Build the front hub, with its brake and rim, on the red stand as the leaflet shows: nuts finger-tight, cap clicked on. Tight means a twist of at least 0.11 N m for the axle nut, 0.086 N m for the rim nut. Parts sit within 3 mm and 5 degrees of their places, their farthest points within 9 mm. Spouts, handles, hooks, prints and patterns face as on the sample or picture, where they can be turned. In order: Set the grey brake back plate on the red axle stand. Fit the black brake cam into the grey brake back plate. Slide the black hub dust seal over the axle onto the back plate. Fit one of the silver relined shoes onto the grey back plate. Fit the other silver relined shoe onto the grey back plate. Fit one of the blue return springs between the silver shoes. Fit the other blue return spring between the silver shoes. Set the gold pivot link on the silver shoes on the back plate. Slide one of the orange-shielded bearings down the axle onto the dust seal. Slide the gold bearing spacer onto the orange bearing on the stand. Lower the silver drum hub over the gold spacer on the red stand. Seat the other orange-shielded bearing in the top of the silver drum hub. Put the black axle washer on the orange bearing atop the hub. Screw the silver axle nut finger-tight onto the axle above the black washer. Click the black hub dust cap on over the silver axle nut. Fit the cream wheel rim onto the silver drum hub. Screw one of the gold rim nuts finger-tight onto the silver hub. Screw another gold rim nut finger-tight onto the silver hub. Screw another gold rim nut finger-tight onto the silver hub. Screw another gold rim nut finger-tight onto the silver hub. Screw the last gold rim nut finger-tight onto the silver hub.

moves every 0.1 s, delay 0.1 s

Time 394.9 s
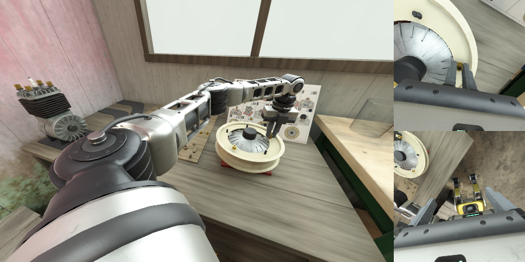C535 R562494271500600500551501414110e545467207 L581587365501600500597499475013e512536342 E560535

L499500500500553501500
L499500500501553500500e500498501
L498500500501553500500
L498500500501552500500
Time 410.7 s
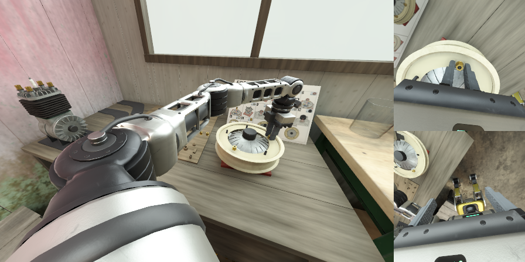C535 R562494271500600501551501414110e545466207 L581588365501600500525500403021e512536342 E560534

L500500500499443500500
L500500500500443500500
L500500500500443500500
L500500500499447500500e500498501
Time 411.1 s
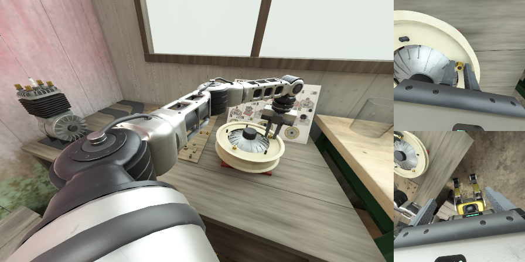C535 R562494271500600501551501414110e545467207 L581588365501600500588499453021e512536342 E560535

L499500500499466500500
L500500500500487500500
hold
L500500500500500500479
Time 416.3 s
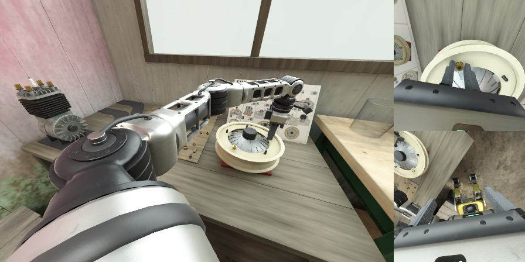C535 R562494271500600501551501414110e545467207 L581588365501600500462500407021e512536342 E560535

L500500500500443500500
Re500501500 L500500500500443500500e501498500
L500500500499443500500
L500500500499442500500
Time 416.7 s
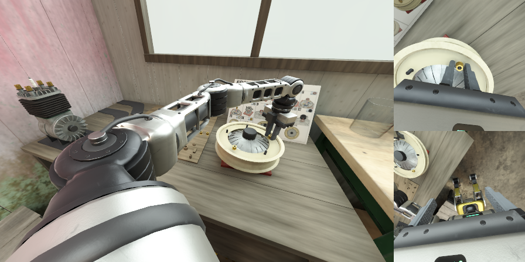C535 R562494271500600501551501414110e545466207 L581588365501600500543500410021e512536342 E560534

L500500500499442500500
L500500500500443500500
Re500501500 L500500500500447500500e500498500
L500500500500466500500
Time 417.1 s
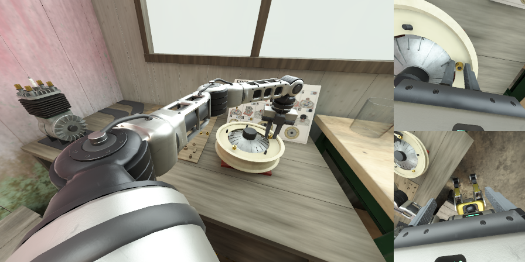C535 R562494271500600501551501414110e545467207 L581588365501600500593499462021e512536342 E560535

L500500500500487500500
hold
L500500500500500500479
hold
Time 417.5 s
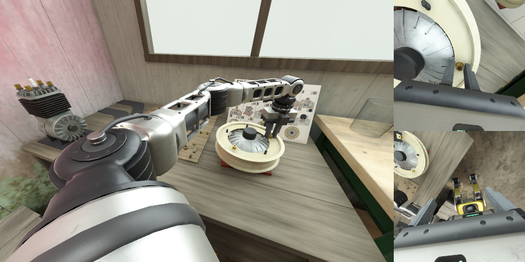C535 R562494271500600501551501414110e545467207 L581588365501600500600499502021e512536342 E560535

hold
hold
L500500500500504500500
L500500500500523500500
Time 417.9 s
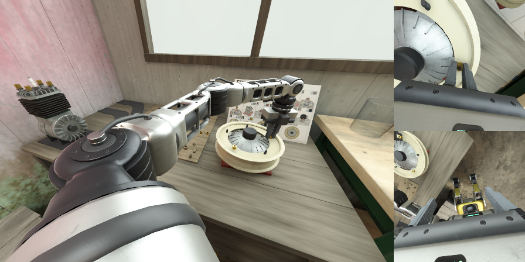C535 R562494271500600501551501414110e545467207 L581588365501600500600499502013e512536342 E560535

L500500500500544500500
L499500500500555500500
L499500500500557500500e500498501
L499500500500557500500
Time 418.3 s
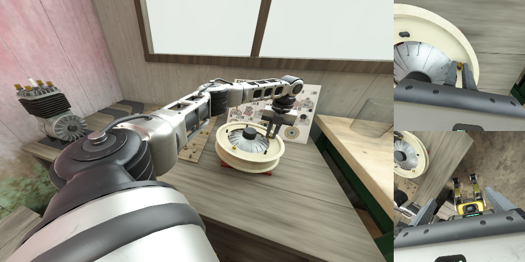C535 R562494271500600501551501414110e545467207 L581588365501600500582499442013e512536342 E560535

L499500500501557500500
L499500500501558500500
L499500500500558500500
L499500500500557500500e500497501
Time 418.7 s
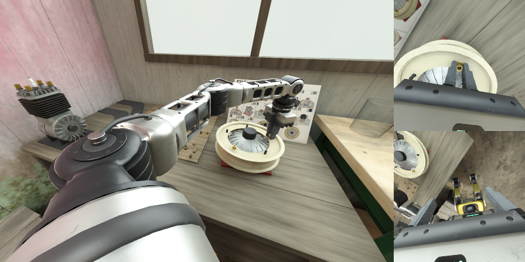C535 R562494271500600501551501414110e545467207 L581588365501600500522500402013e512536342 E560535

L499500500501557500500
L499500501501557500500
L499500501500557500500
L499500501501557500500
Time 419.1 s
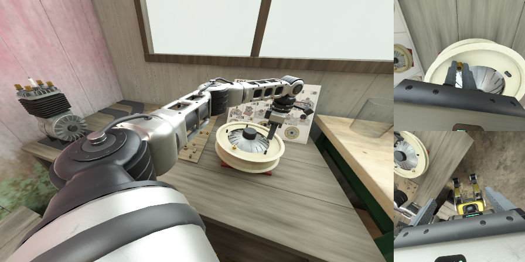C535 R562494271500600501551501414110e545467207 L581588365501600499434500425013e512536342 E560535

L499500501501557500500e499498501
L499500501501557500500
L500500501501557500500
L500500501500557500500
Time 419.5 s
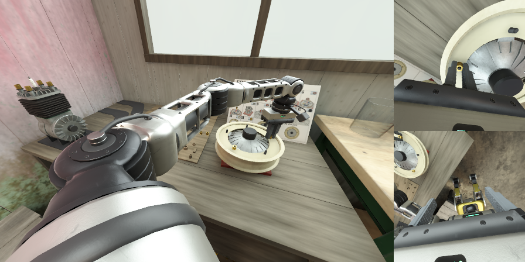C535 R562494271500600501551501414110e545466207 L581588365500600500400500499013e512536342 E560535

L500500501500557499500e499498502
L500500500501557499500
L500500500501554499500
L500500500500534500500
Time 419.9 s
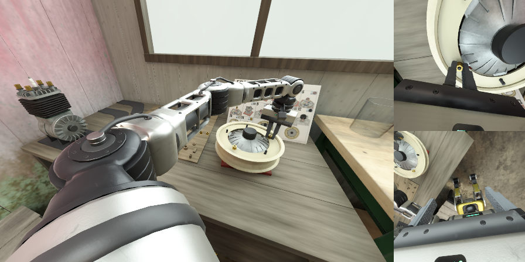C535 R562494271500600501551501414110e545467207 L581588365500600500432500573013e512535342 E560535

L500500500500513500500
hold
hold
L500500500500500500510
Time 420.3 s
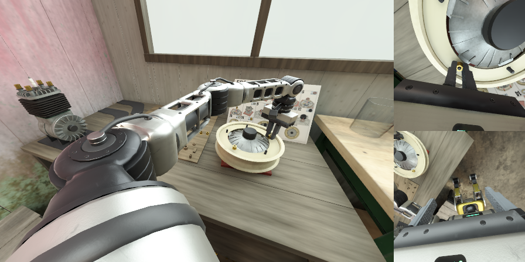C535 R562494271500600501551501414110e545467207 L581588365500600500448500585013e512536342 E560535

L500500500500500500508
hold
hold
L500500500500496500500
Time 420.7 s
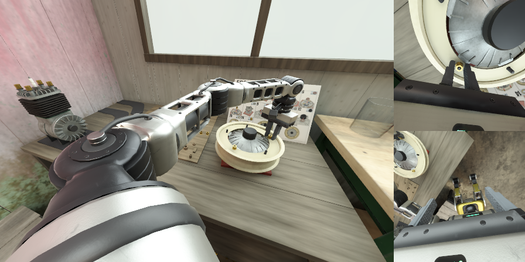C535 R562494271500600501551501414110e545467207 L581588365500600500448500586021e513536342 E560535

L500500500500477500500
L500500500500456500500
L500500500500445500500e499498501
L500500500499443500500
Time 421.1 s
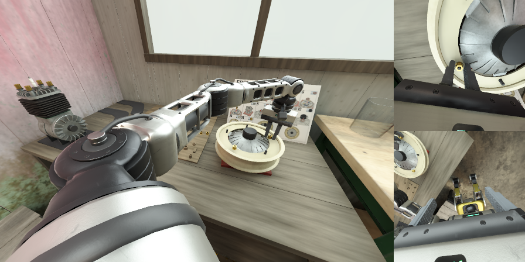C535 R562494271500600501551501414110e545467207 L581588365500600500417500556021e512536342 E560535

L500499500500442500500
L500500500500442500500
L500500500500443500500e499498501
L500500500499443500500
